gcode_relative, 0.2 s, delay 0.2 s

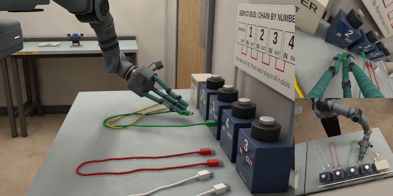R 612 282 845, 78 -43 -46, 40 -23 89, 19. Base. Camera 446 -684 1195, 5 95 -31, 100 -5 -1

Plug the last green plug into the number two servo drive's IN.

G91 G1 X-0.2 Y4.4 Z3.9 A0.1 B-0.2 C6.8 S0.1
